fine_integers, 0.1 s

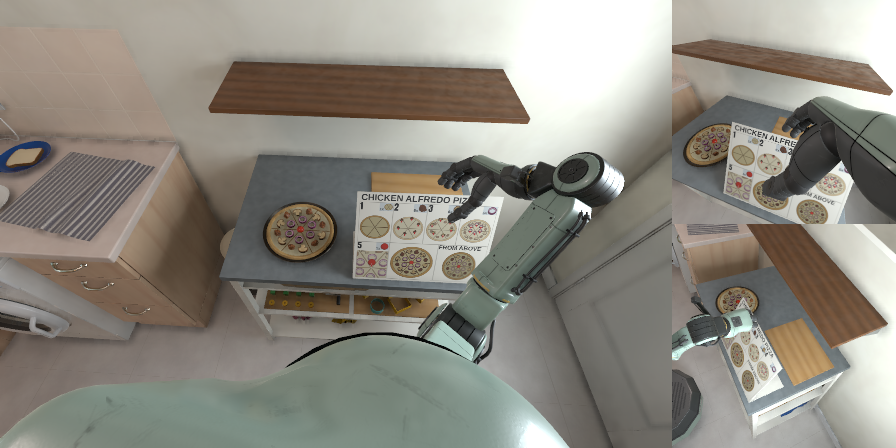R 625 -6 381, -19 46 -87, 92 38 0, 90, tips 19 2 148, 27 111 150, 5 111 150, -17 111 146. Base. Head 26 54. Camera 96 32 902, 53 26 -81, 44 -90 0
62522,-637,38095,-14881,-22289,-3970,9016,1899,151,14848,2742,11081,14999,525,11073,14978,-1662,11066,14582,0,0,0,4548,9374

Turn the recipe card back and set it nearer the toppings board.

done
